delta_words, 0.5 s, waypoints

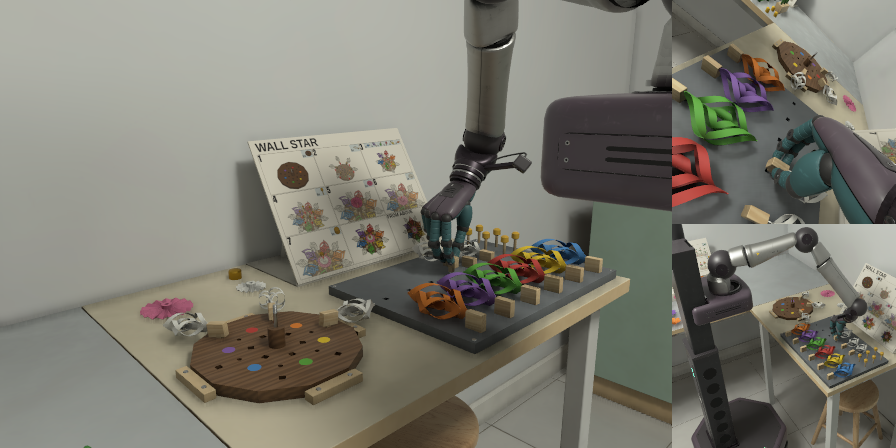R 205 301 960, 0 100 0, -76 0 -64, 7, tips 15 36 124, 24 58 125, 7 58 125, -10 40 60, -21 39 54. Base. Camera 339, -1 24 97, 100 3 0

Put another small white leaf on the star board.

R left 57 up 65 near 51 ccw 14 close 7t502514495i499494498m499494498r500500497l500501497 B500500500
